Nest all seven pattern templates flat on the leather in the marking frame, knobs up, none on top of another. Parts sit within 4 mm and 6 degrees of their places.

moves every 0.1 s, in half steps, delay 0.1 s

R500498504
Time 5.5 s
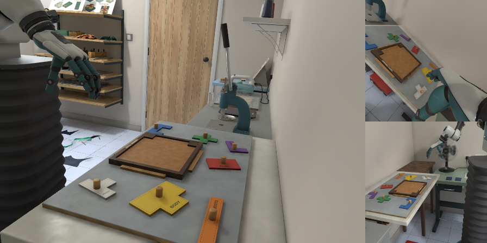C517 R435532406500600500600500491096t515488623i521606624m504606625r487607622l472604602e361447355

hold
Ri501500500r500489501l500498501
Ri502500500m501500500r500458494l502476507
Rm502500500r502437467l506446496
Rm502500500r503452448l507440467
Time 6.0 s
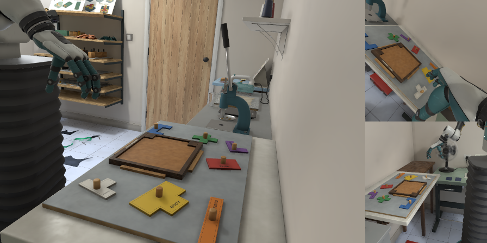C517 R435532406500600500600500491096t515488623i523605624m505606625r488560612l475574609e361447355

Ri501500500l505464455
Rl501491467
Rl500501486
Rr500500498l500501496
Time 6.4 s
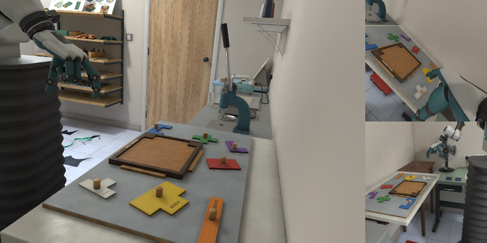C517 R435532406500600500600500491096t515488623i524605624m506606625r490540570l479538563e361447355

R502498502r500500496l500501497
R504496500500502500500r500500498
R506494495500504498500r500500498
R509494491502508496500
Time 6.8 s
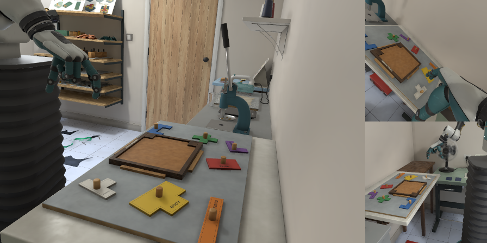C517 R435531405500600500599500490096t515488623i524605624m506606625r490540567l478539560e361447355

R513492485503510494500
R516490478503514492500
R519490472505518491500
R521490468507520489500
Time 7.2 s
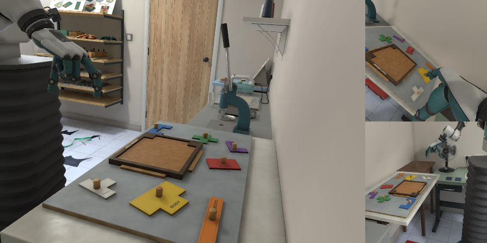C517 R439530400506600503598495479096t515488623i524605624m506606625r490540567l478539560e357451353

R520488462507522489500
R520488456509524487500
R519490454509528487500
R521494450511532487500
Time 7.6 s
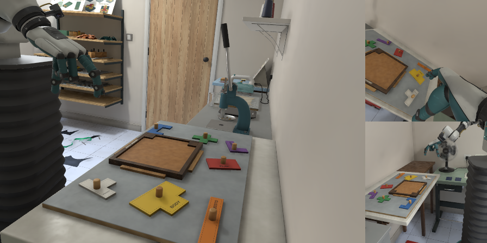C517 R443528392514599507593489465096t515488623i524605624m506606625r490540567l478539560e349462351

R519496446513532487500
R516498444515534486500
R512504442517536488500
R510510443517538488500
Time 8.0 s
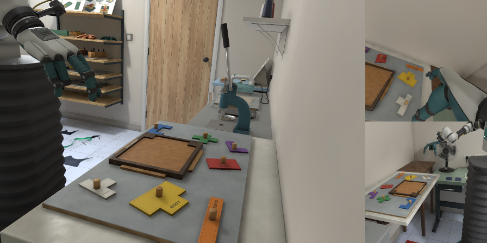C517 R446528380525596512581486443096t515488623i524605624m506606625r490540567l478539560e342477351

R509516445519540488500
R507522449521540490500e474596525
R503530453523540492500e479606532
R502540462525540493500
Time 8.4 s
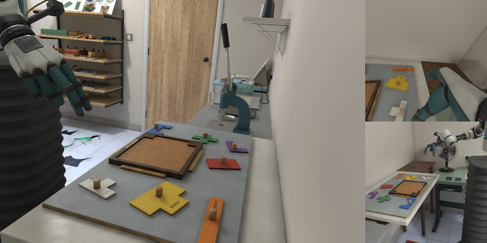C517 R447533370536592518562491422096t515488623i524605624m506606625r490540567l478539560e337495355

R501544466525540493500
R501546470522538496500
R501546470518538498500
R499546470514540501500
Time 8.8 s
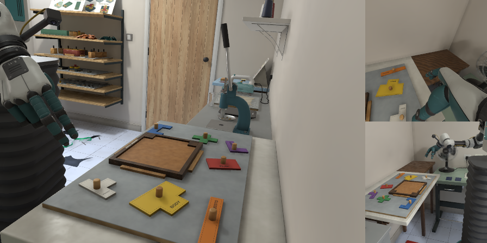C517 R448543362545587522536505407096t515488623i524605624m506606625r490540567l478539560e337515365

R497544472508542503500
R496544478505542508500
R495546490507540509500
R496546504507536511500
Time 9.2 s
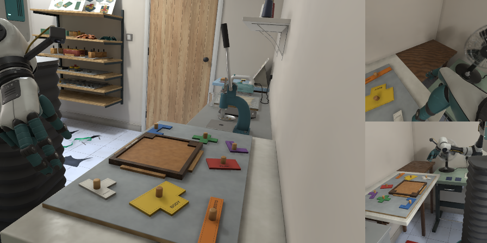C517 R447551358546588515512510401096t515488623i524605624m506606625r490540567l478539560e344531380

R497546514507532513500
R502540524504526516500
R507534527500520518500
R513528533496512521500
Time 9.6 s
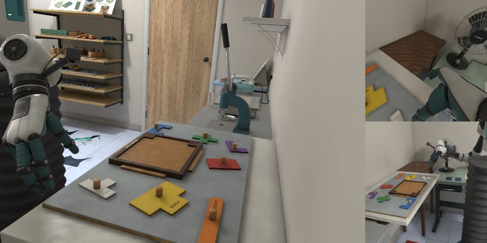C517 R447560361539591510493514401096t515488623i524605624m506606625r490540567l478539560e355541396

R516522537494506523500
R518514540492502525500
R520508542492498525500
R521502546492496523500
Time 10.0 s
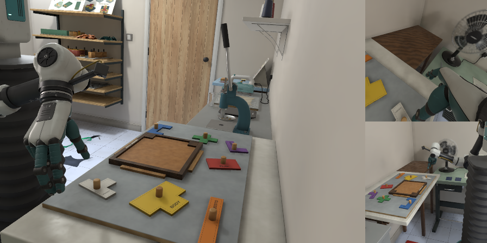C517 R450564369522597505489507401096t515488623i524605624m506606625r490540567l478539560e368544411

R519498548492494523500
R517494549494494521500
R517490545496494519500
R514490543496494517500
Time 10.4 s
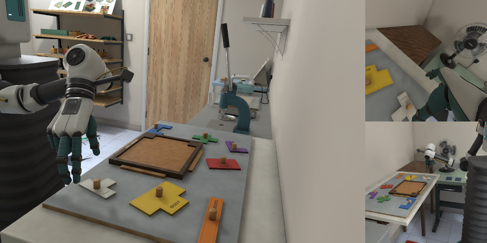C517 R453563378508600502492502400096t515488623i524605624m506606625r490540567l478539560e378543422

R514490537497494514500
R509490533497494510500
R507488525499496508500
R504492518499498506500
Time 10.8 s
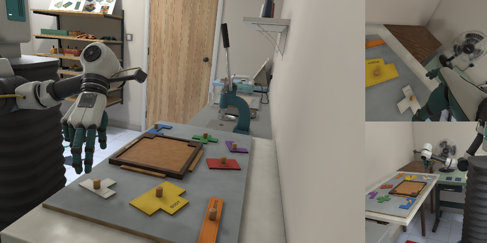C517 R455562383501600500495500400096t515488623i524605624m506606625r490540567l478539560e383542429

R503494510
hold
hold
hold
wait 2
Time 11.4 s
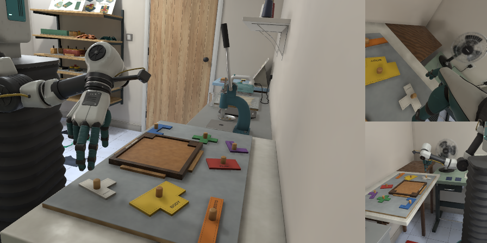C517 R456562384500600500496500400096t515488623i524605624m506606625r490540567l478539560e384541429

R496494504
hold
R496494504
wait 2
R498502502t500502501i500497501m500498500
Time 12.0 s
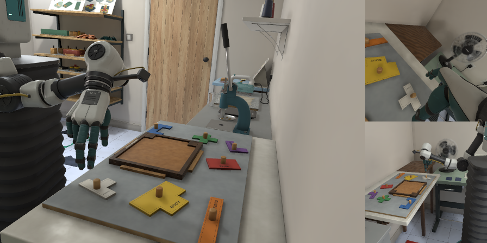C517 R455561385500600500496500400096t515488623i524605624m506606625r490540567l478539560e384541430

R498512500t500512501i500485501m500488500
R498526500t500511501m500488500
R500536500t500513500i500490499m500488500
R500540500t500512500i500490500m500488500
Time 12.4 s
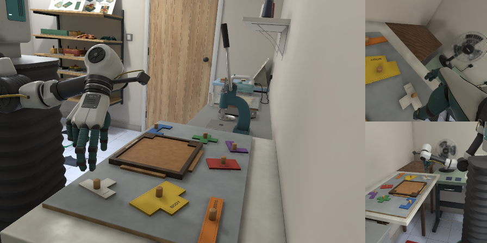C517 R455565384500600500496500400079t515499624i524591626m506595625r490540567l478539560e382542430

R498540500t500513500i500488500m500488500
R498532502t500513500i500488500m500488500
R498520502t500511500i500488500m500488500
R498508502t500510500i500488500m500488500
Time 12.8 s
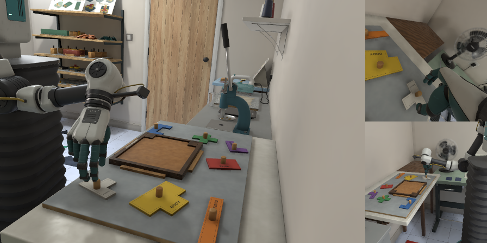C517 R455573384500600500496500400045t515517624i524575625m506577625r490540567l478539560e381543430

Rt500509500i500493500m500488500
Rt500509500i500495500m500495500
Rt500503500i500497500m500496500
Rt500503500
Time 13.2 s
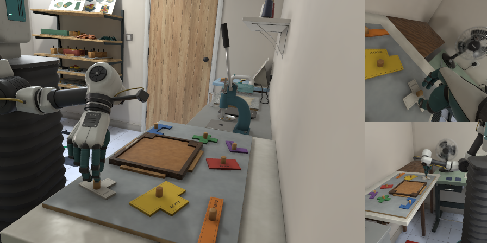C517 R455574384500600500496500400026t515526624i524567626m506567626r490540567l478539560e380543430

R500502502t500503499i500497499m500496499r500500499
R500514502t500502499i500499499m500498499
R500524502t500506499i500497500m500497499r500500498l501500498
R498524502t500503501m500496501r500501500l501500500
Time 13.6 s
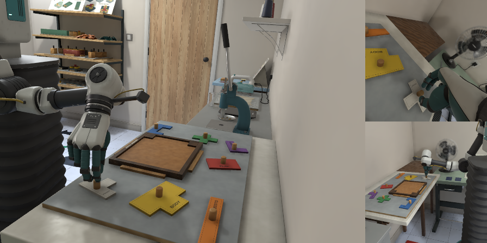C517 R455576384500600500496500400020t515529624i524564625m506564625r490540566l478539560e380543430

R498516502i500497501r500500501
R498506502t500503500i500496500m500496500l500500501
Rt500505500i500495500m500494500
Rt500505500i500494500
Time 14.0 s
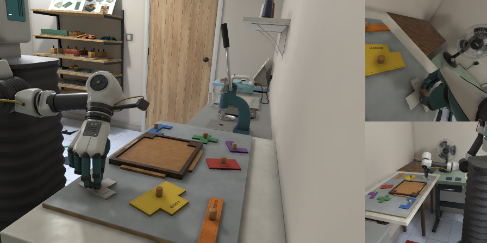C517 R455579384500600500496500400011t515533624i524559626m506559626r490540566l479539560e379543430

R498490502t500501500i500499500m500499500
R498476502t500505498i499498499m500498498r500501499l500500499
R498456502t501509497i499497498m500496497r500500497l500500497
R500436502l501500497
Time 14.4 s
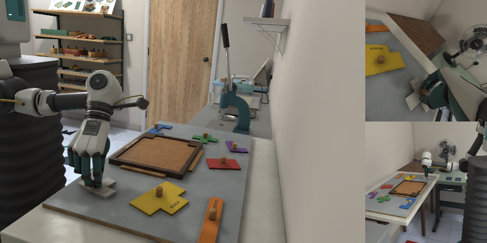C517 R455575384500600500496500400009t515534624i524558626m506558625r490540565l479539558e380543430

R500432502t500509497i499495498m500495498r500500497
R498442502r500500497l501501498
R498462502t500507498i499496499r500500497l500500498
Rt500506499m500496499r500500497l500500498
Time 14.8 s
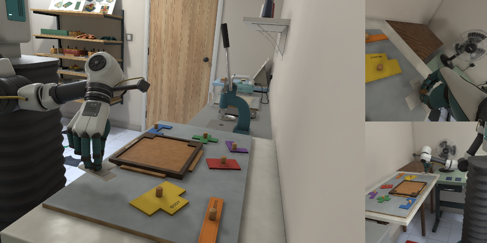C517 R455566384500600500496500400008t515535624i524558625m506558625r491540562l479540556e383542430

R498492502l500500498
R498496502i500497499r499501498
Rt501507498l500501499
B501500501
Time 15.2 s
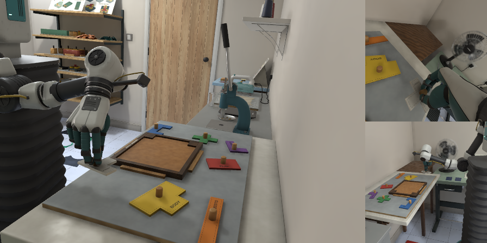C517 R455564384500600500496500400009t515534625i524558625m507557626r490540559l479540553e383542430

B505504507
B514510519
B524516533
B532522544
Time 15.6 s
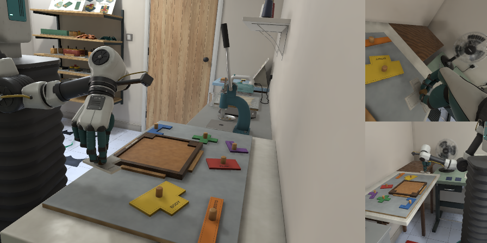C517 R461564390501600500499500400009t516534625i524558625m507558626r490541559l478541553e391542435

B538527553
B542530558
B542530558
B539529555
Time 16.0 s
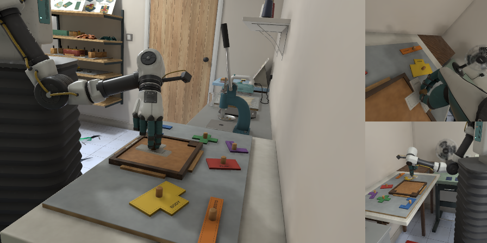C517 R493565421500600500515500401009t516534625i524558625m507558626r490541559l478541553e415542454

B535526550
B528520540
B519513527
B509506512
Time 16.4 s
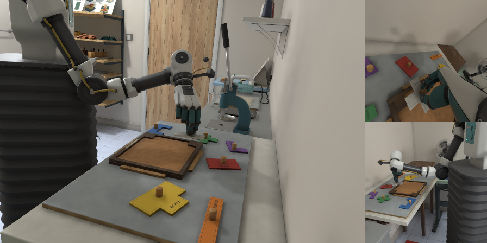C517 R514565451500600500528500404009t516534625i524558625m507558626r490541559l478541553e430542470

hold
hold
hold
hold
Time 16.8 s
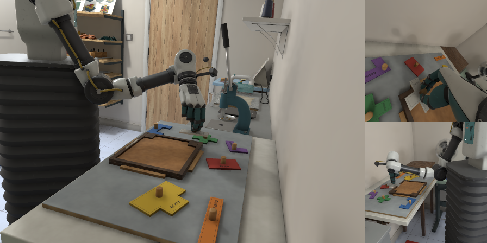C517 R514564452500600500529500404009t516534625i524558625m507558626r490541559l478541553e431542471

hold
hold
hold
hold
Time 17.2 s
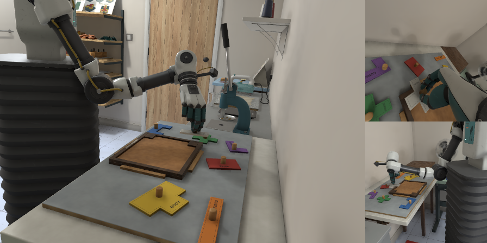C517 R515565453500600500529500404009t516534625i524558625m507558626r490541559l478541553e432542471

R494496501500492500500
R494496503500480500500
R491496507500460500500
R489496507500444500500
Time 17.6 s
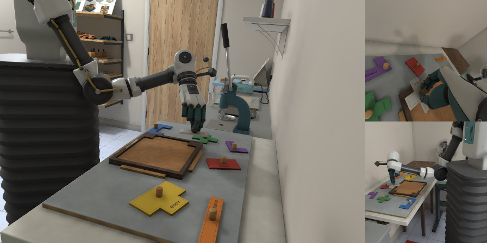C517 R514564453500600500542500409009t516534625i524558625m507558626r490541559l478541553e428543470

R485496508500434500500
R484496506500430500500
R484498506500426500500
R485498508500426500500
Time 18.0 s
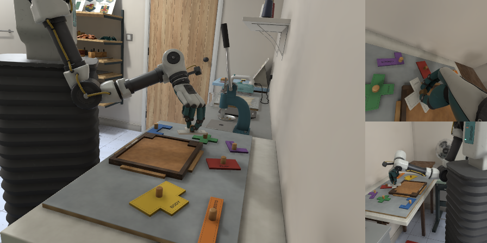C517 R512564454499600500574501433009t516534625i524558625m507558626r490541559l478541553e419547463

R485496508500426500500t501508497i499497499m499495497r500502499
R485496508500428500500t501509497i499496499l500501499
R487496507500428500500t501510497r500501498
R487498507500426500500r500501498l500501499
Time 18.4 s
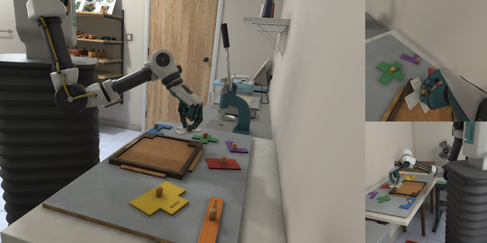C517 R509564455499600499599501483008t516535624i524558625m506557625r490542557l478542552e413548450

R487496507502426500500l500500499
R485496508502426500500
R485496508502428502500
R485498510500428502500
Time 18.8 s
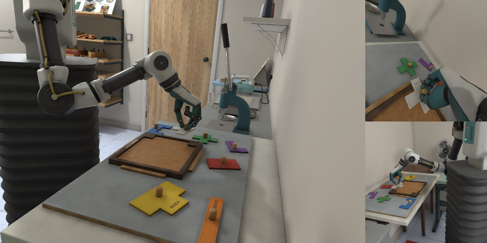C517 R507564456500600499596500527008t516535624i524558626m506557625r490543556l478542551e411543431

R487496509500428500500
R487498507500426500500
R489498507500426502500
R489498507500426502500
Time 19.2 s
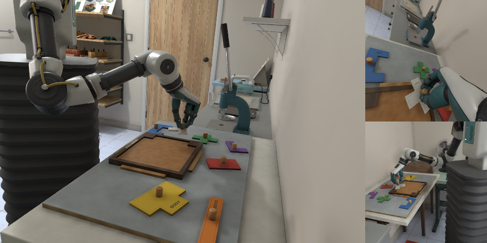C517 R504565458501600498571501570008t516535624i524558626m506557625r490543556l478542551e415536419

R489496507502428502500t500508497
R486496505502428502500
R486496505500428500500
R487498507500428500500
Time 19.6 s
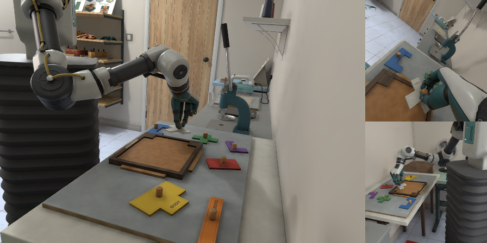C517 R501564459501600498523501597008t516535624i524558626m506557625r490543556l478542551e423532418

R487500509500432500500
R489504507500440500500
R492520505500456500500
R494536503498474502500t499507499m500496499
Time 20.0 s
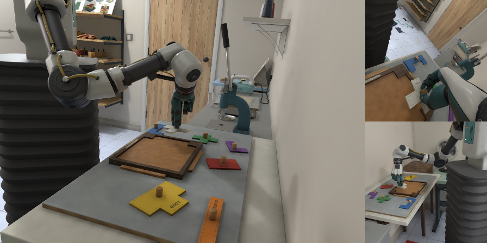C517 R500566460502600499486501599008t516535624i524558626m506557625r490543556l478542551e430533425

R496538502498490502500t499506499m501497499
R498528502i499497499r500500501l501500501
R498514502
Rr500499502l501499501
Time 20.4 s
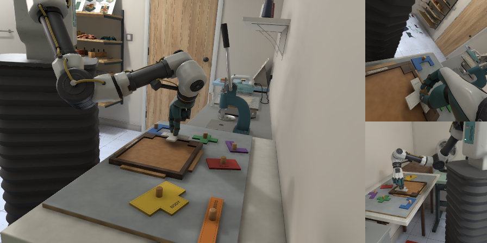C517 R499573460501600499478501598008t515534624i524558625m507558625r490543557l478542552e430535429

R498498500
hold
hold
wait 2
R500500504500498502500
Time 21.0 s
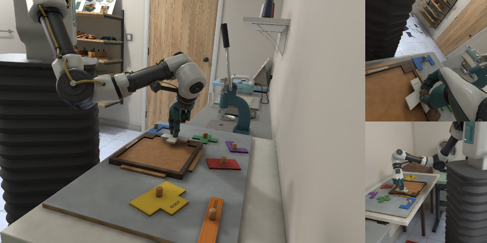C517 R499573460501600499478502598009t515534624i524558625m507558625r490542558l479541553e430535429

R501502506500496504500
R501508506
R500512502
R500512504
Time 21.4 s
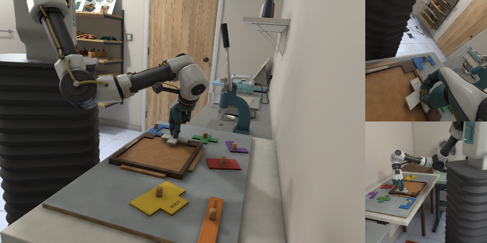C517 R500575461499600499476501597009t515534624i524558625m507558625r490542558l479541553e431536431

R503508506
hold
hold
R498496502500500500500
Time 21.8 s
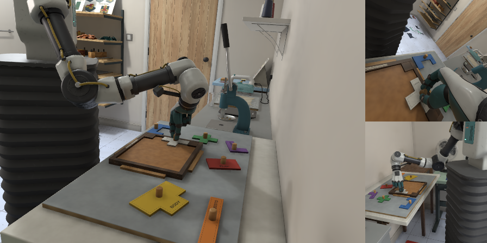C517 R500576461499600499477501597009t515534624i524558625m507558625r490542558l479541553e432536432

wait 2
Rt500504499i500499499m500498499
R498498500502500500500t500500499i500499500m500499500
Rt500498500i500502500m500502500
Rt500496500i500504500m500504500
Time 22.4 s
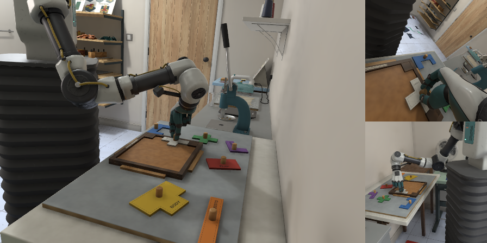C517 R500577461499600500477500597011t516533624i524559626m507558626r490542558l479541553e431536432

R498488502t500494500i500508500m500508500r500500502l500500502
R498478502t500496500i500506500r500498503l500499504
R504462498500504498500r500498504
R509456491500512498500m500501500r500498503l500499504
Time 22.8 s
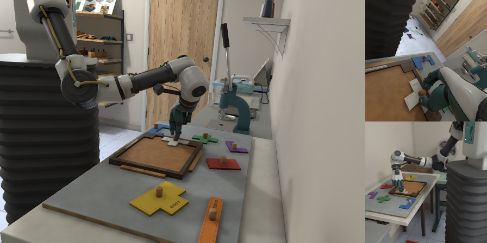C517 R500573461500600500477500597023t515528624i524566625m507566626r490540561l478540556e432535430

R526462475500528500500r500500502
R540478462500544500500r500500502
R555490450500558500500t500501500r500500502l501500501
R561496446500566500500r500500502
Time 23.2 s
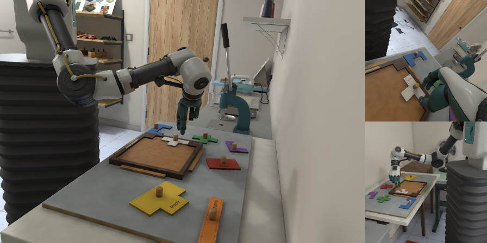C517 R509568453499600500509500600023t515528624i524566625m507566626r490539565l479539559e432531423

R564496441500570500500
R564496441500570498500r500501501
R564496441500568498500
R564498441498570498500
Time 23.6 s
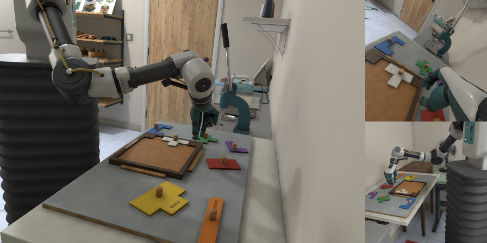C517 R521568442499600501548500588023t515528624i524566625m507566626r490540566l479539559e433527418

R564498441498570498500
R563500443498568498500
R554510452498558498500
R543520464498548498500
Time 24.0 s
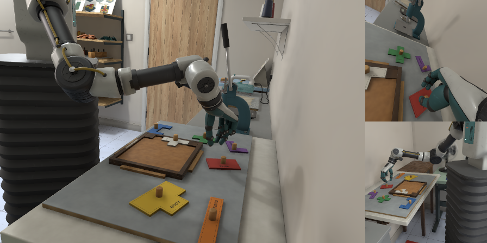C517 R534570430499600500584500555023t515528624i524566625m507566626r490540566l479539559e435527420

R526524479498530498500
R511522491
R502512498500504498500
hold
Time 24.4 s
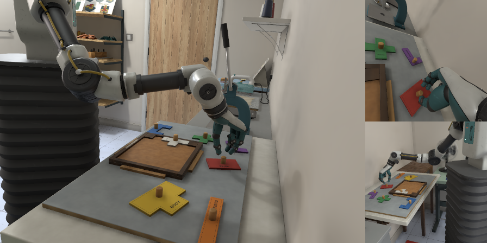C517 R537574428500600500589500546023t515529624i524566625m507566626r490540566l479539559e437528423

hold
hold
R498510502498500500500
R498522502t500505500i499495500m499494500
R498526502
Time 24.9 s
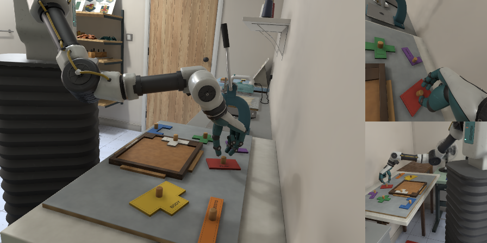C517 R537575428500600500589500546022t515529624i524566625m507566626r490540566l479539559e437529424

R498520502t500505500i500495500m500494500
R496510502t499504500i500495500m500494500
R496502502t499504500i500495500m500494500
Rt500499500m500499499
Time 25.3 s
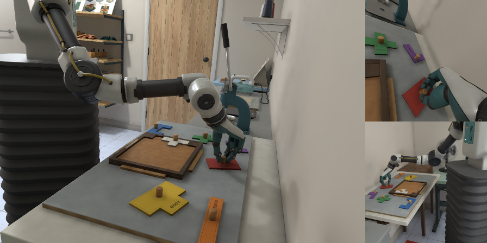C517 R537579428500600500589500546010t515534625i524559626m506558627r490540566l479539559e437529425

R496496500t501505498i499498499m500497498
R496486500t501510496i499497498m500496497r500500497l500500498
R498472502t501509497m500496498
R498454502500498500500t500506499i500497499m500497499r500500497l500500497
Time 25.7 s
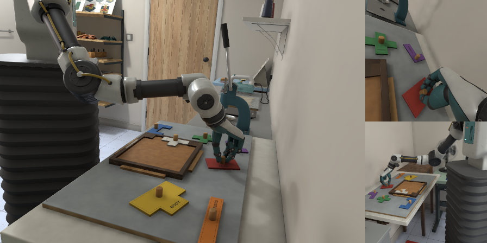C517 R536577428500600500589500546009t515535624i524559625m506558625r490540564l479539558e437529424

R494444505500494500500r500500497
R481440510500480500500r500500497l500500498
R466450518500464500500t500506498l500501498
R450466523500446500500t500507498i499497499r500501498
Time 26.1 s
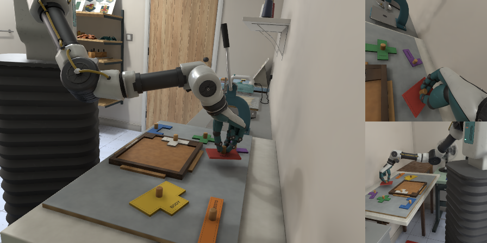C517 R534567429500600499582500557009t515535625i524558625m506558626r490540560l479540555e435526419

R439484528500432500500m500496498l500501498
R433494531500424502500t501508498i499496499m500495498r499501498
R433496531502424502500r499501498l500501498
R433496533502422502500r500501498
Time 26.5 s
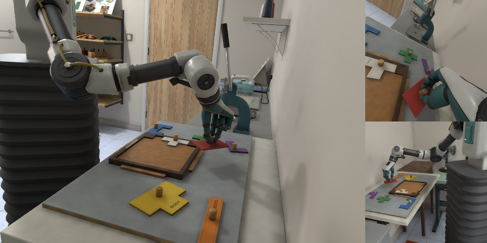C517 R523566434500600499552501585009t515535624i524559625m507558626r490541558l478541553e433524414

R435496531502424500500r500501498l500501498
R437498530500428500500t500509497
R443502528500436502500
R458516520500454502500
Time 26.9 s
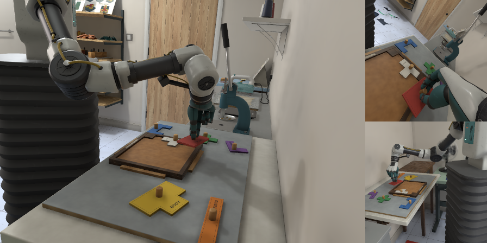C517 R511566440501600499505501600008t515535624i524559626m507558626r490542556l478542551e434524415

R475530513502472502500
R489536507500488502500
R494528505
R498516502500498500500
